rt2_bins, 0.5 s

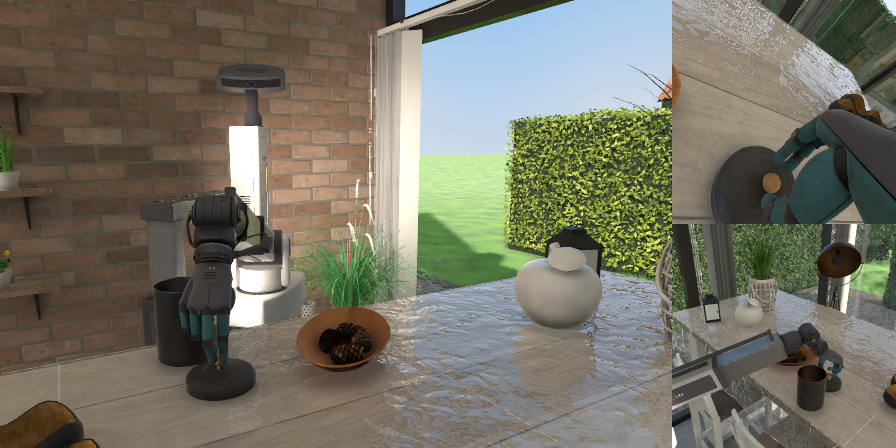R 317 -723 1174, 0 1 -100, 35 -94 -1, 34, tips 15 23 122, 24 72 123, 6 72 123, -9 31 78, -19 32 70. Camera 702 -1371 1494, -28 95 -16, 96 28 0

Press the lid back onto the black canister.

0 128 128 116 128 128 128 214 128 135 128 128 122 128 128 121 128 128 128 128 128 128 128
